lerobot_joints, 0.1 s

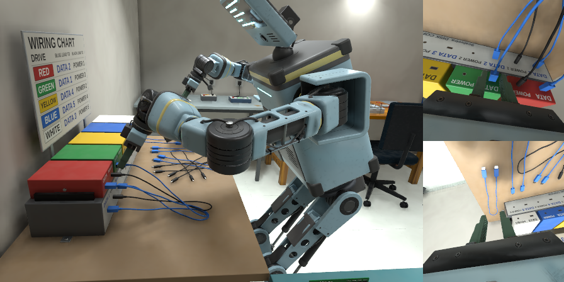R joints 124 86 -86 131 76 -76 46, 454 -386 1012, 51 0 -86, -1 100 0, 28. L joints 105 33 -77 95 55 -83 61, 630 157 932, 48 1 -88, 0 100 1, 28. Torso joints 406. Base. Camera 458 948 1288, -11 -93 -34, -99 10 5
{"right_j1.pos": 123.9, "right_j2.pos": 86.3, "right_j3.pos": -86.4, "right_j4.pos": 131.1, "right_j5.pos": 75.8, "right_j6.pos": -76.2, "right_j7.pos": 46.1, "right_grip.pos": 26, "left_j1.pos": 104.7, "left_j2.pos": 32.8, "left_j3.pos": -77.3, "left_j4.pos": 95.2, "left_j5.pos": 55.0, "left_j6.pos": -82.9, "left_j7.pos": 60.5, "left_grip.pos": 25, "t1.pos": 405.9, "forward.pos": 0.0, "left.pos": 0.0, "turn_left.pos": 0.0}

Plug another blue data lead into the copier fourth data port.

{"right_j1.pos": 123.0, "right_j2.pos": 87.6, "right_j3.pos": -86.5, "right_j4.pos": 130.5, "right_j5.pos": 77.6, "right_j6.pos": -73.3, "right_j7.pos": 39.7, "right_grip.pos": 26, "left_j1.pos": 105.3, "left_j2.pos": 33.6, "left_j3.pos": -76.6, "left_j4.pos": 97.3, "left_j5.pos": 56.1, "left_j6.pos": -84.7, "left_j7.pos": 61.2, "left_grip.pos": 25, "t1.pos": 405.9, "forward.pos": 0.0, "left.pos": 0.0, "turn_left.pos": 0.0}
